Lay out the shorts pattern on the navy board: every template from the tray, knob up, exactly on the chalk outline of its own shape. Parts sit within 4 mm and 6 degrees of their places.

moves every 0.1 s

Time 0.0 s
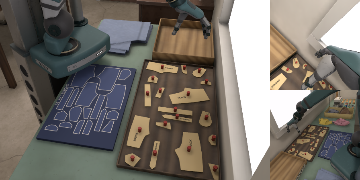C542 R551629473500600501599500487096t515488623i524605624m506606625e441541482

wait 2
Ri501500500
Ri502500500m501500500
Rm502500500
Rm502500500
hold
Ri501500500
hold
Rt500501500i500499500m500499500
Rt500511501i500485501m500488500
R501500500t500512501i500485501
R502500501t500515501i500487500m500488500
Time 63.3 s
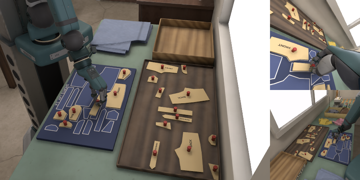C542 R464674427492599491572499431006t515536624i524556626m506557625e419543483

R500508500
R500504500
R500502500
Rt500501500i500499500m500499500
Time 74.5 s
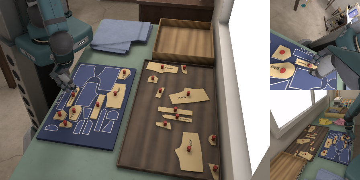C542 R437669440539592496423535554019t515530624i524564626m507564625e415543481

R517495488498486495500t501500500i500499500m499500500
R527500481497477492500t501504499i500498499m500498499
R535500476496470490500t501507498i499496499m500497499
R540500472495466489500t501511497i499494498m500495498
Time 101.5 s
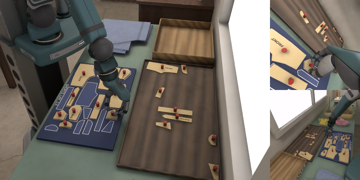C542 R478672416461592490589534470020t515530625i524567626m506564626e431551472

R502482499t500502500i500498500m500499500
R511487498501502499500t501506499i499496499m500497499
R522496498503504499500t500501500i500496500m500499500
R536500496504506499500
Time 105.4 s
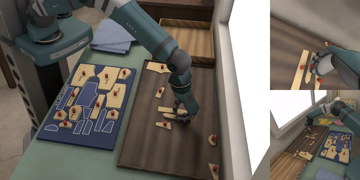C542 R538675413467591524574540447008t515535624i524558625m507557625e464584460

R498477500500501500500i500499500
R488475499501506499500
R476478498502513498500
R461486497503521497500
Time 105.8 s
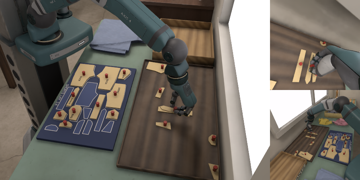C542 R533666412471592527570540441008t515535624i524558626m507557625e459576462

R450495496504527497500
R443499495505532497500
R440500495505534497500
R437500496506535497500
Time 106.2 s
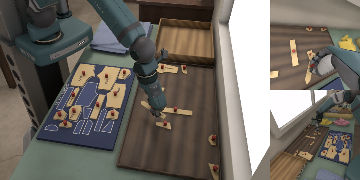C542 R511665411491590542540542418008t515535624i524558626m507557625e445562464

R437499496506536498500
R437498496506536498500
R437498496506536499500
R441498496506535499500
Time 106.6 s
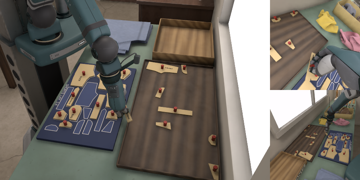C542 R486664411519587546495548412008t515535624i524558626m507557625e431552468

R446499497506532500500
R457500497505525500500
R468501498504519500500
R481501498503512500500
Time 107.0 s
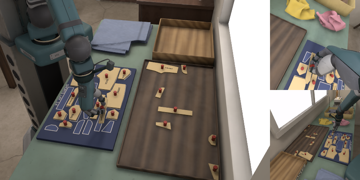C542 R469664410537583541463554424008t515535624i524558626m507557625e422548471

R490501498502506500500
R496501498
hold
R499500500500499500500
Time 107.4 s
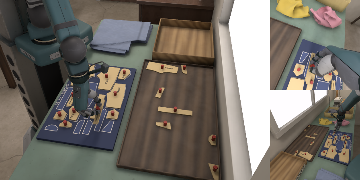C542 R466664409539583540459555427008t515535624i524558626m507557625e421548471

hold
R500501500
R499510500499499500500
R499518500
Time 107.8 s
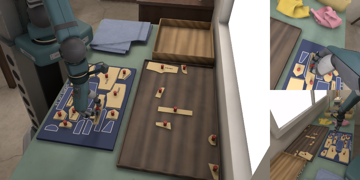C542 R466666410539583540460555427008t515535624i524558626m507557625e422549470

R499519500499499500500
R499514500
R499509501
R500505500
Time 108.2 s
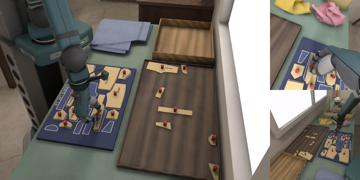C542 R465672410539583540460554426008t515535624i524558626m507557625e423550467

R501503500
R502503500t500501500
R502504501m500499500
R502504501t500499500i500501500m500501500
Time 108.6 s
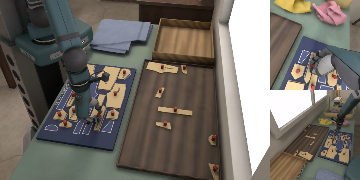C542 R466673410539583540461554426008t515534625i524558626m507557625e424551466

R502502501500499500500t500497500i500504500m500504500
Rt500495500i500506500m500506500
R501500500t500496500i500506500
Rt500498500i500503500
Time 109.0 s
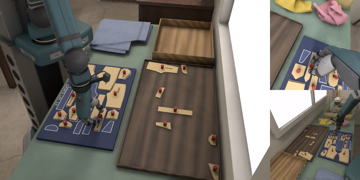C542 R467674410538583540461554425017t515530625i524563625m507563625e425551466

hold
hold
R500496500m500501500
R500491500
R500485500
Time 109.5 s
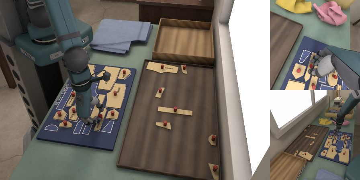C542 R467672410538583540461554425019t515529625i524564626m507564625e424551466

R502482499
R510484495498497499500
R521490490495492498500t500495500i500505500m500505500
R535495482492488497500t500492500i500508500m500508500
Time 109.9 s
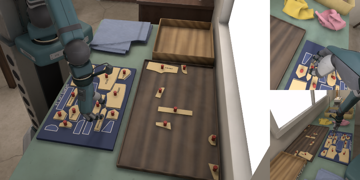C542 R471666408537584539466552422021t515529625i524565626m507565625e424550469

R546499477490485496500
R553500474489484496500
R556501473488483496500m500501500
R556501473487483495500
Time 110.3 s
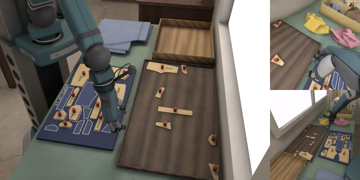C542 R491666397533588535488540409035t515522625i524572626m507572625e433556463

R557502473486484495500
R557502473486485495500
R557502473486486495500
R556503473486486495500
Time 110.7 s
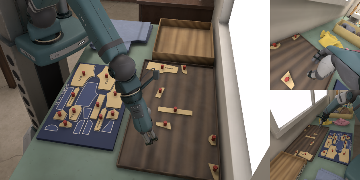C542 R515667385532592525512522403035t515522625i524572626m507572625e443566456

R556503473486487496500
R556503472486487496500
R555503473485488496500
R552502475486489495500
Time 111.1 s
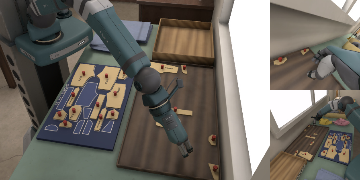C542 R539668373532594513532502405035t515522625i524572626m507572625e454582450

R547502477487491496500
R537503481489493497500
R527505486492495497500
R517504491495497498500
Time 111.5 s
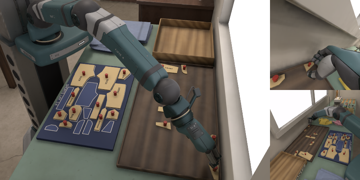C542 R555669365535594503542487410035t515522625i524572626m507572625e461599447

R509503495497498499500
hold
R500500500499500499500
R500500500
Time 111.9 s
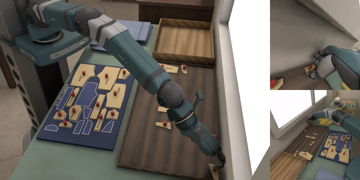C542 R557670363536593501543484411035t515522625i524572626m507572625e462603446

hold
hold
R501506499
R503512498
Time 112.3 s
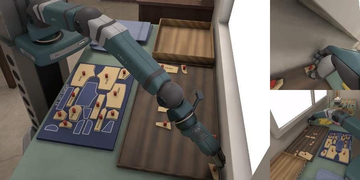C542 R557671363536593500543484411035t515522625i524572626m507572625e462604446

R503516498
R501515500
R500512500
R500509501
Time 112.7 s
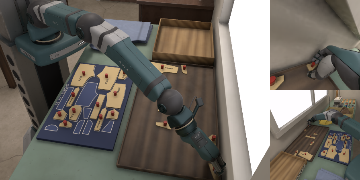C542 R558677363536593500543484411035t515522625i524572626m507572625e463609445

R499505504
R498501507
R497501507t500499500
R496501506
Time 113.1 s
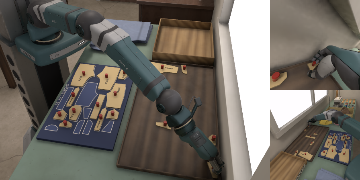C542 R557678365536593501543484411033t515523624i524572626m507572625e463605446

R493501507t500498500
R491501510500500501500
R487501513t500497500
R485501516t499497500
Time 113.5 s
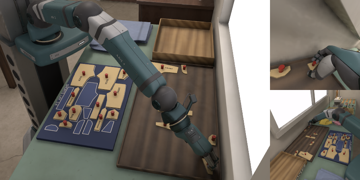C542 R554678369536593501544484411034t516523624i524572626m507573625e461598448

R483501518500500500500
R483501518
R485501515
R489501512
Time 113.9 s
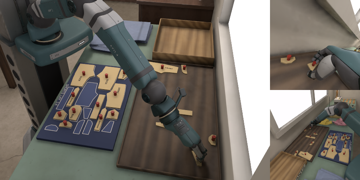C542 R547678376536593500544483412035t516522624i524572626m507572625e458587451

R493501508
R495500505
R498500502
R501498499t499497501m499499500
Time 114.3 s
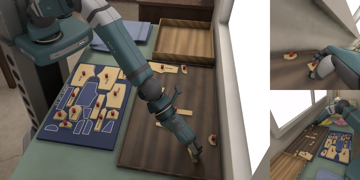C542 R544678378536593501544484411035t515522624i524572626m507572625e457584452

R502495499
R501491499t499500501
R500485500t500502500
R500482499500499501500t500508500i500494500m501495500
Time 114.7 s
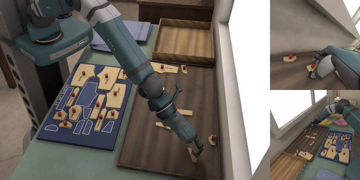C542 R545674378536593501544484411036t514520625i524572626m506571625e457583452

R501487498499496505500t501508499
R502493496498492511500t500507500i500494500m500495500
R502498493497486517500t500506500i500495500m500495500
R503497492496483520500t500504499i500497499m500498499
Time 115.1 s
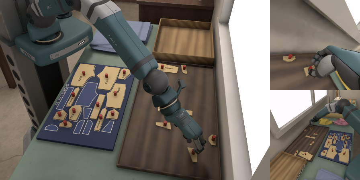C542 R545671376521598501556489418021t515528625i524565626m506565625e457584452

R502498493497484518500t501513496i499493498m500493498
R501499495498487513500t500505498i499497499m500498499
R501499497499492508500t501509498i499495499m500496499
Rt501511497i499495499m500495498
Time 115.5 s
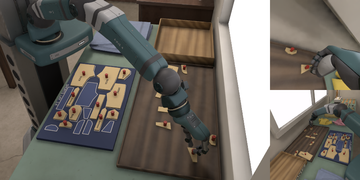C542 R545670374501600500572499430008t516537622i523560624m506561624e460591449

R500500499500499501500t501509497
Rt499490503i501505502m500503502
hold
hold
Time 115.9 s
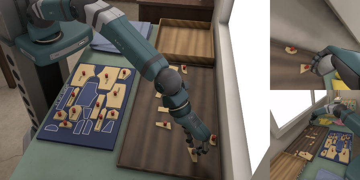C542 R545670374500600500572500431010t515536623i523561625m506561625e460592449

R501499501498496502500
R502499501496491505500
R503499501494484510500
R503499501493479513500
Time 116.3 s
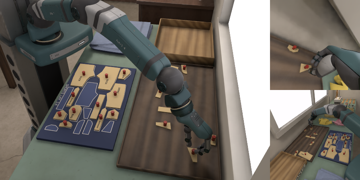C542 R545670374493600495580503441016t515531625i524562626m506562625e461594449

R502499501493480512500
R502499501494484509500
R501499500497490505500
R501500500498495503500
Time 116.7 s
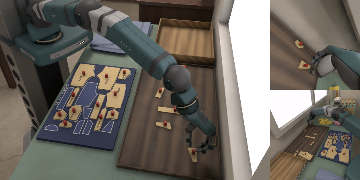C542 R545669374482597483591510461016t515531625i524562626m506562625e463598449

hold
hold
R501505504
R502511507500500500500
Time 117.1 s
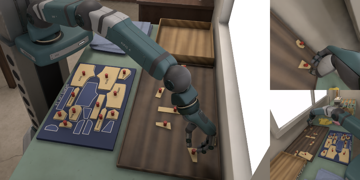C542 R546670374481597482592511462016t515531625i524562626m506562625e463599449

R502515506
R501516502500500500500
R500513501
R500508500
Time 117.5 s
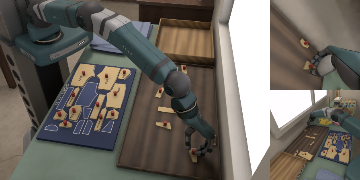C542 R546676376481597483592511463016t515531625i524562626m506562625e464600449

R500504500
hold
hold
Rt500506500i500494500m500495500
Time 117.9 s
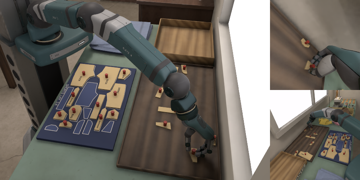C542 R546677376481597483592511463016t515531625i524562626m506562625e464601449

hold
Rt500506500i500493500m500495500
Rt500501500i500493500m500495500
Rt500502499i500497499m500499499
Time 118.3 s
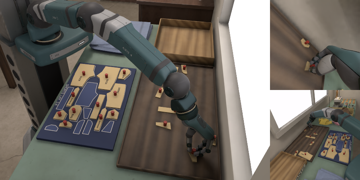C542 R546677376482597483592511463006t515535625i524556627m507556626e464601449

Rt500503499
hold
hold
hold
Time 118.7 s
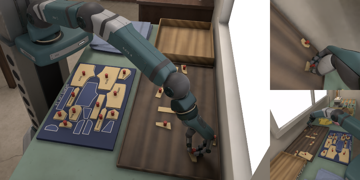C542 R546677376481597483592511463007t515535625i525557626m507557625e464601449

R500497500
R500491500
R500482500
R498474501
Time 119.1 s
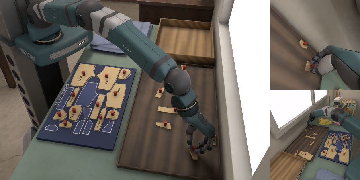C542 R546672376482597483592511463007t515535625i525557626m507557625e464599449

R490472505
R479476511499499501500
R465485518498498501500
R454494523498498502500
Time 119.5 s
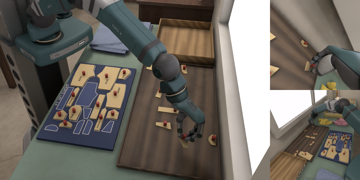C542 R535664381481596480593511464007t515535625i525557626m507557625e458582454

R448499526
R445500528499499503500
R444500528499498503500
R444500528499499503500
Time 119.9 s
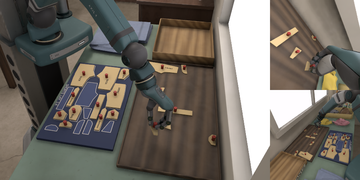C542 R512664393479595477593512466007t515535625i525557626m507557625e445563462

R444501528499499503500
R444501528499499503500
R443500528499500503500
R443500527499500503500
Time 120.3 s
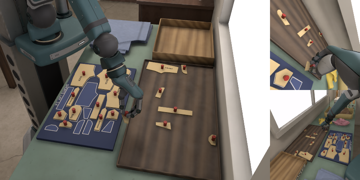C542 R489664405476594474593514466007t515535625i525557626m507557625e432551472

R444500526499501503500
R444500526500501503500
R447500525500502504500
R452501522500502503500
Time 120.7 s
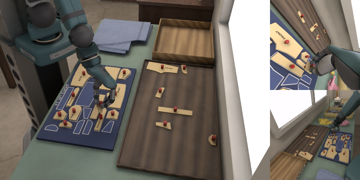C542 R466663417472592473592517464007t515535625i525557626m507557625e419543483

R461502517500502503500
R471502512
R482502507500501502500
R491502503
